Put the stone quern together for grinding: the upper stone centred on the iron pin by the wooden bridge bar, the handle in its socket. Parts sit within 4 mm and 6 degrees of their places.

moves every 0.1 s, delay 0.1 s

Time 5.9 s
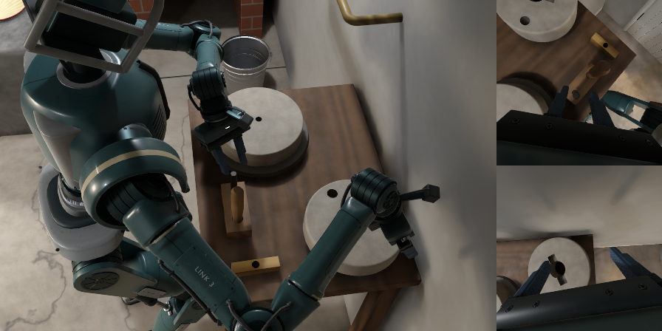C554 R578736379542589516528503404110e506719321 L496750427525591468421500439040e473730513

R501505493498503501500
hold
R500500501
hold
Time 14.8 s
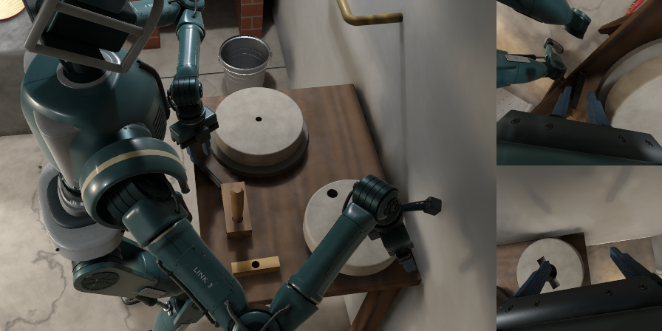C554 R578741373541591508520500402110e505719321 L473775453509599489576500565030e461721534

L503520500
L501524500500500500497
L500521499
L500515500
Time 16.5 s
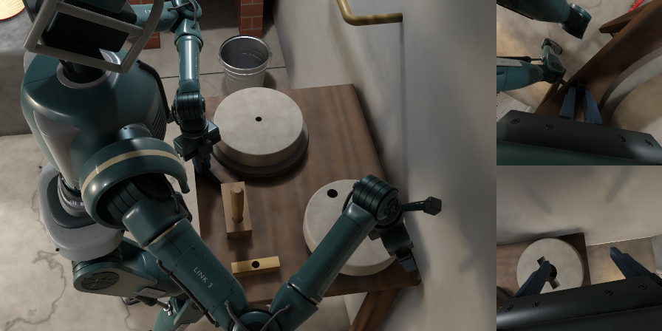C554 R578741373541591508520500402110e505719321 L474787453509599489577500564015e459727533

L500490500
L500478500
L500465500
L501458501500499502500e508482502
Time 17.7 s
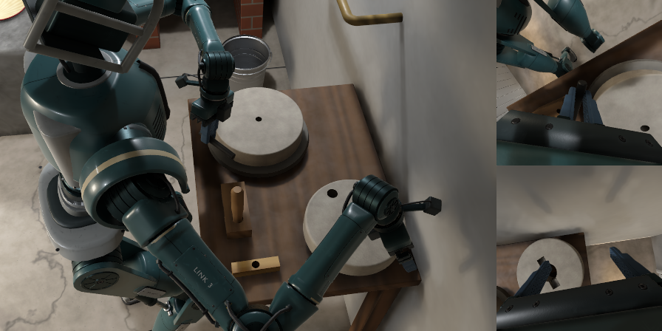C554 R578741373541591508520500402110e505719321 L479761458484597480553525581015e460715538

L507495507497488513500
L508495507497487513500
L508495507497487513500
L507495507497488512500
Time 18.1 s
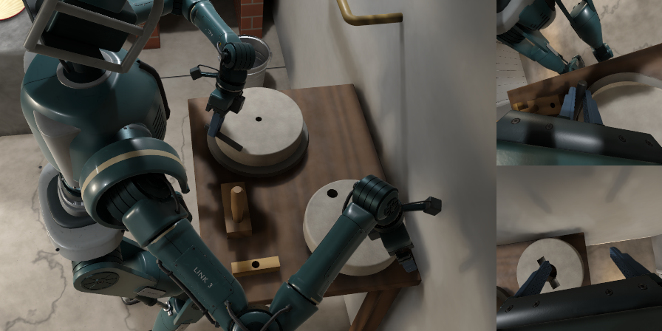C554 R578741373541591508520500402110e505719321 L482759461469590470529539587015e457716539

L508495506497488512500
L508494506497488513500
L508494507497488513500
L508494507496488513500
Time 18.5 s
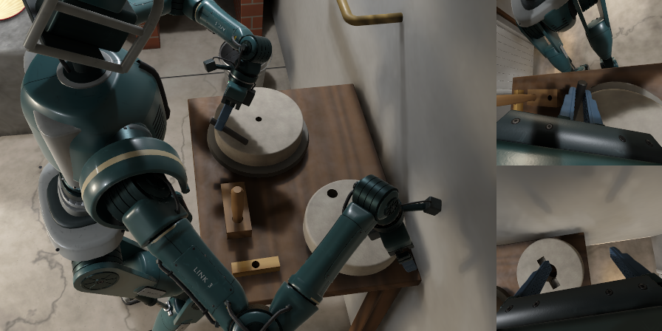C554 R578741373541591508520500402110e505719321 L485757464459581459504547588015e456717540

L508494506496488513500
L509494506497488513500
L509494506497487513500
L509494506497488513500
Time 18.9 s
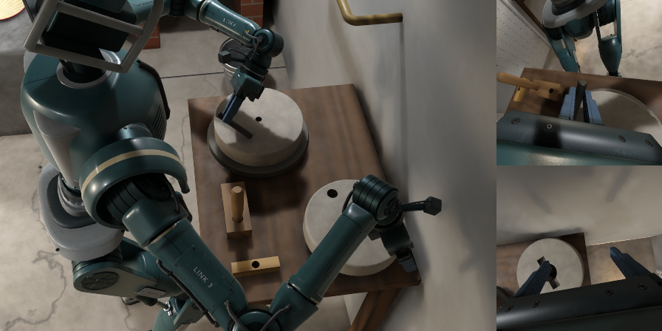C554 R578741373541591508520500402110e505719321 L489754467453571448481550585015e455718540

L509494507497488513500
L510494506497488513500
L510494506497488513500
L510493506496488513500
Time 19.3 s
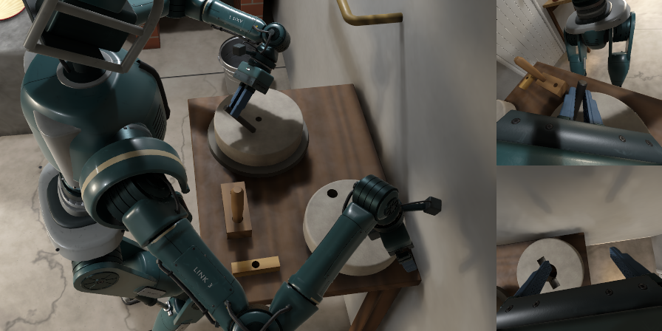C554 R578741373541591508520500402110e505719321 L493751470451557434453547575015e454719541

L510494507496487513500
L510494507497487513500
L510493506497488513500
L510493506496488513500
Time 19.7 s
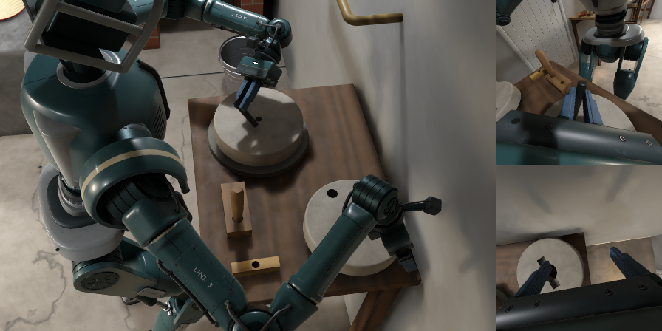C554 R578741373541591508520500402110e505719321 L498749473455543422431539561015e452721541

L511494506496488513500
L512494507497488513500e496498503
L511494507497488513500
L511493507497487513500
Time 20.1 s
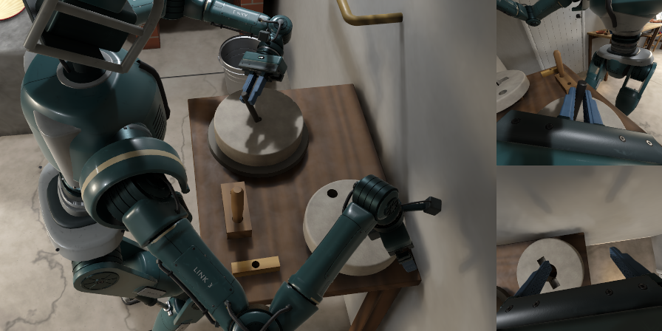C554 R578741373541591508520500402110e505719321 L503746476463530412414526545015e451721542

L511494507497487513500
L512495507496488513500
L512498507496488513500
L510502506497490511500
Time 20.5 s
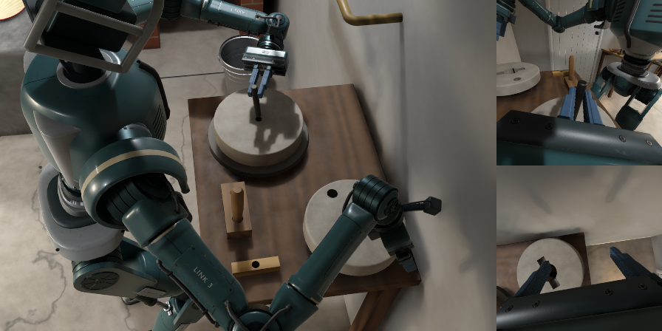C554 R578740373541591508520500402110e505719321 L507744479474519405405511528015e448722543

L506506504498494507500
L503507501499497503500
L501504500500499501500
hold
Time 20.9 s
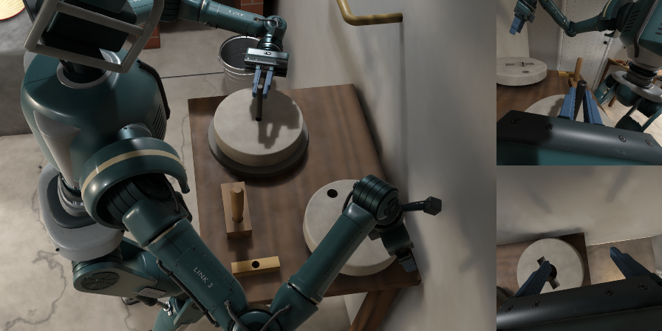C554 R578741373541591508520500402110e505719321 L510746481482514403402501518015e447724543

hold
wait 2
L500504500
L499509500
L499511500
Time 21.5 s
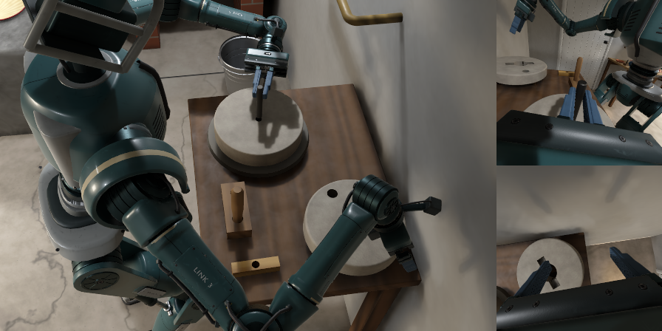C554 R578741373541591508520500402110e505719321 L510746481482514403402501518015e447724543

L500511500
L500512500501500500500
L500512500
L500511499
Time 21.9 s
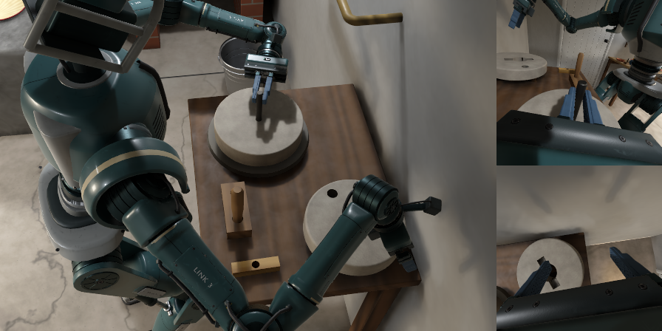C554 R578741373541591508520500402110e505719321 L510752481482515403402500518015e447726541

L500511500
L500511500
L499509500
L499505500
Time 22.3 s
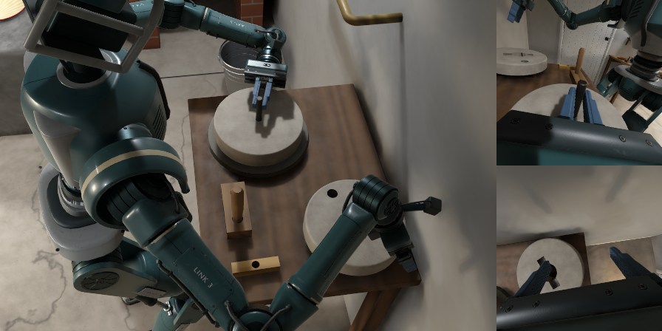C554 R578741373541591508520500402110e505719321 L510757481482515403402500518015e448728540

L500501500
hold
hold
R500501500500497500500 L500501500500500500517
R500503500501493500500
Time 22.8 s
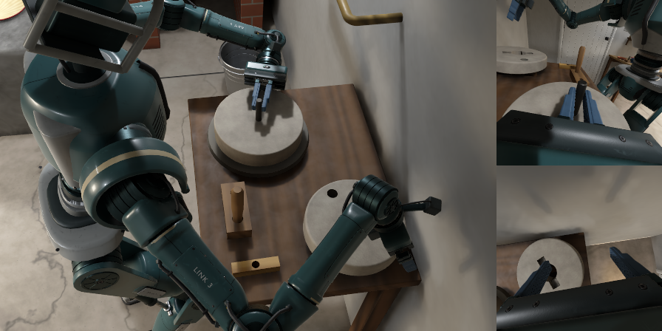C554 R578741373541591508520500402110e505719321 L510758481482515403402500518015e448729540

R500505500501489499500
R500506501501486499500 L500499500
R500507501502484499500 L500494500
R499507501502483499500 L500487500
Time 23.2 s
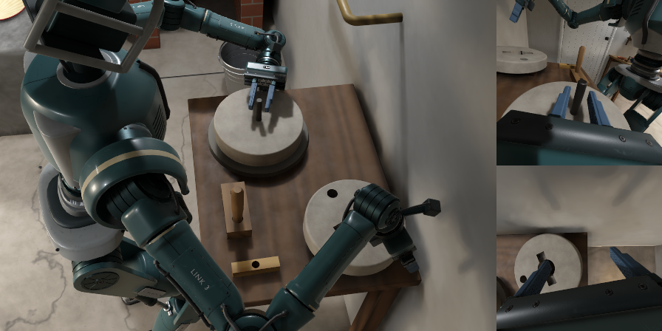C554 R578743374540590516536501407110e503718318 L510758481482515403402500518032e448729540

R499507500502483499500 L501477499
R499507501502483499500 L502470498501499500540e498485509
R499507501501483499500 L507475493504498500540
R499507500501483499500 L513485486507496500540
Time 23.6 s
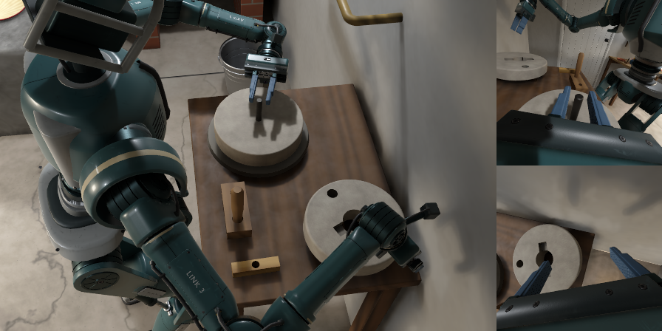C554 R578746374535589529559503419110e500718316 L511749481483515403402500517035e447725542

R499508500502483499500 L521497477510494501540
R499508500502483499500 L526506472513492501540
R499507500501483499500 L528510469514492501540
R499507501501483499500 L530510469514492500538
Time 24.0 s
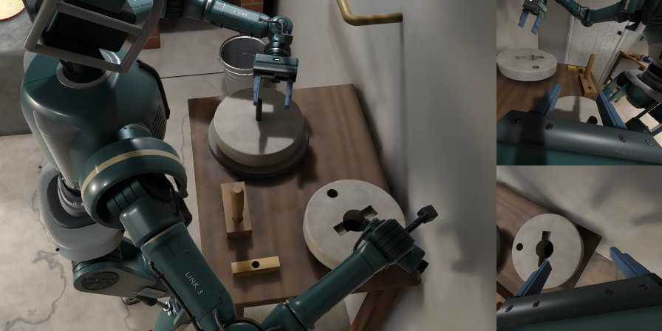C554 R577749374527588540578504437110e499718315 L519747471491530405400497509071e452721541

R499507501502483499500 L530510469515491500500
R498507500502483499500 L529511469515491501500e527482484
R498507499501483499500 L528510469515492501500e527481481
R498508500501483499500 L529510471515491500500e528482477
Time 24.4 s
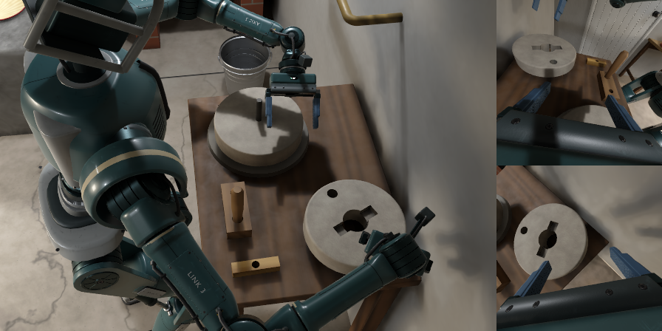C554 R577752374518586547590505457110e501720317 L531751459500548412400495497103e463715535

R498508500502482499500 L530510471515491500500
R498507499501482499500 L529510471515492500500
R498508499501483499500 L528510471515492501500
R499508499501484499500 L527510472515491501500
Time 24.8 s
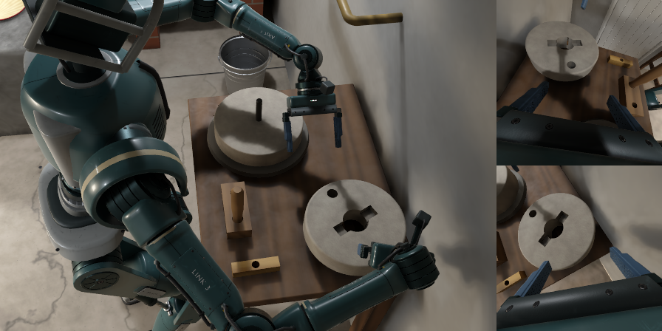C554 R575756374504584553599504487110e504722321 L545756444511568428402497482109e476707522

R498509499502483499500 L523512476513492500500
R498510499502483499500 L518515482509495500500
R498513499501483499500 L511516490505497500500
R498515499501484499500 L504514496
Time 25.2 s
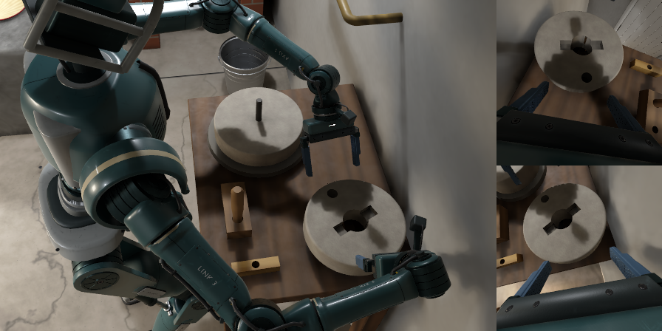C554 R575759374492583555600503510110e507724326 L555760434517580442404499472109e485702505

R499515499501489499500
R499513499500494500500 L500502500
R499507499
R500502500
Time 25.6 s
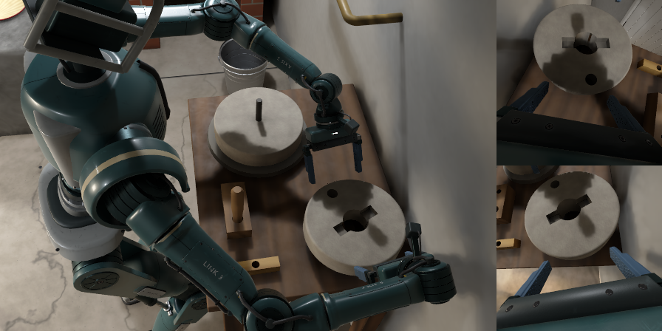C554 R574766373482582554595501530110e510725330 L557765432518582445405500470109e486704502

hold
hold
hold
R500507500 L500506500
R499515500 L500515500
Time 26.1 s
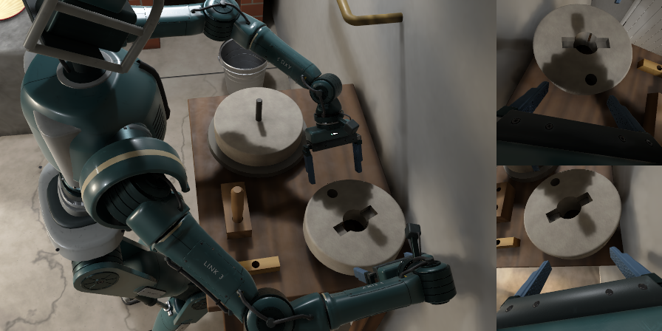C554 R574766373482582554595501530110e510725330 L557765432518581445405500470109e486704502

R499526501 L500527500
R499533502 L501534500
R498534503 L502533498
R497528504 L502526497500499500500
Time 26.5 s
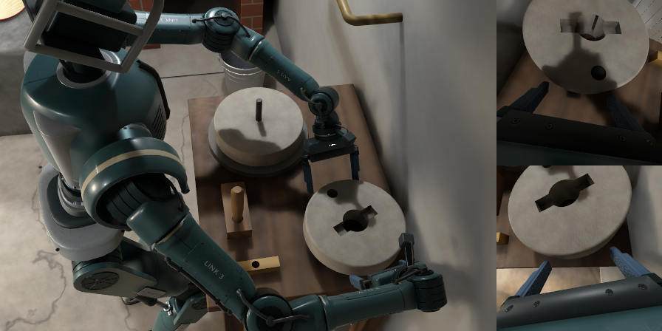C554 R573777374481582554595502530110e510729332 L557776432517582445405500470109e485711500

R497517507 L502515492
R496507511 L503505489
R497499512 L503498488
R498495510 L501495488
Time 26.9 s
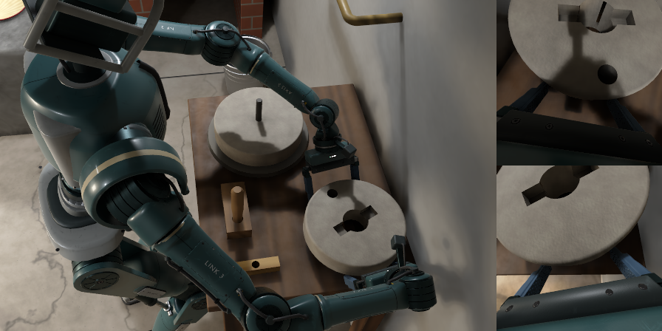C554 R572785377482582554595502530110e509732334 L558783430518582445405500469109e485716494

R498493513 L499492486
R498491516 L499491483
L499490482
R498491516
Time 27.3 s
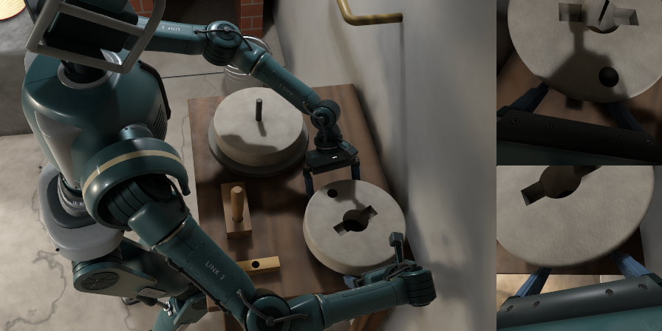C554 R572785377482584551595501532110e509732333 L559783430517584448405500468110e486715493

hold
hold
R497486518 L500485479
R497480520 L500478477
R497470521 L500467476
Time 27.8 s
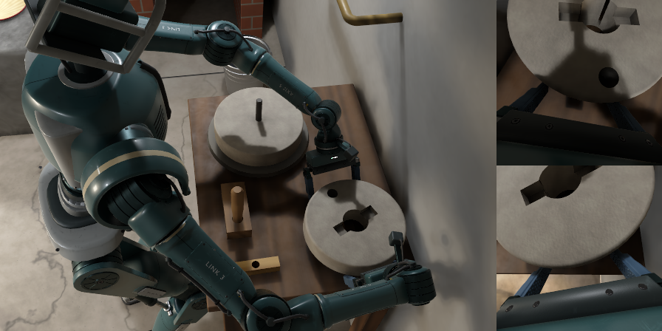C554 R572785377482585550595502532110e508731333 L559783430517584449405500468110e486714492

R496459521e502497501 L500456476
R494452523 L498449479
R491452526 L496448484
R485455535507500501500 L490451493494500496500e498473524
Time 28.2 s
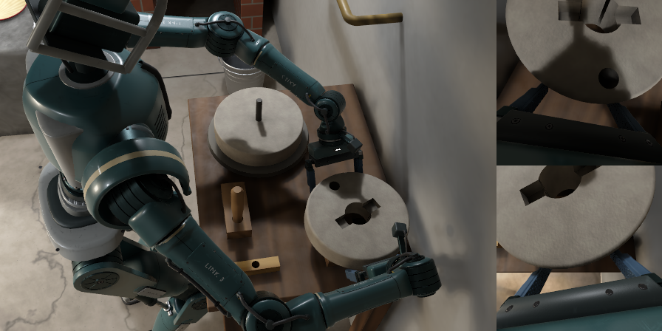C554 R571777377482585549595503531110e508729331 L558776430515585450405499469110e487708495

R478458544 L483455503e493473534
R471463552507499501500 L477460512493499496500e488477541
R468467556 L475464517493499496500e483480543
R466470557507499502500e501503505 L474466519e479482541
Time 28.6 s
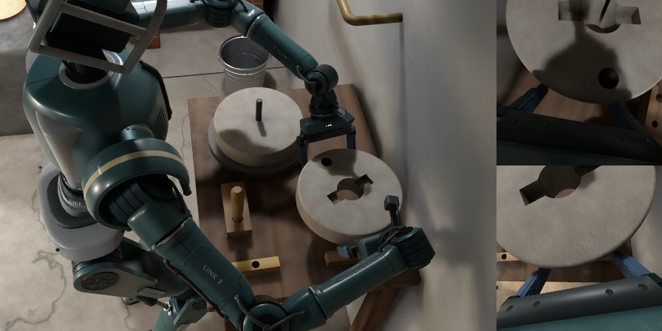C554 R565763387482585549595502532110e508728328 L551761440516585450405499468110e483697511

R466470557508498501500e504505511 L474466520493498496500
R465472556e506509515 L474468520
R465473556507498501500 L474470521494498496500
R464475556 L474472522
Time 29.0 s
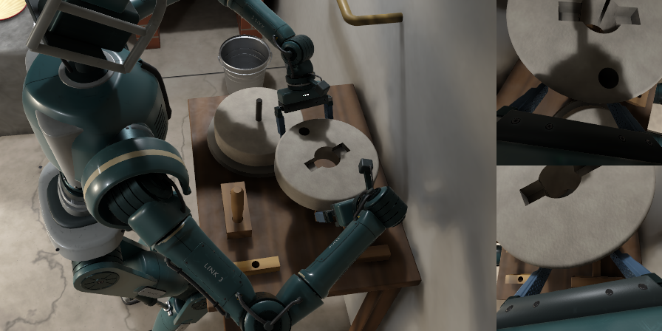C554 R553757405481585549594502533110e508730331 L539754457517585450406499467110e472690529

R464476556507498502500 L474474523494498496500
R464478556 L474477523
R463481556507498501500 L475479523494498496500
R463483556508497501500 L474482524495498496500
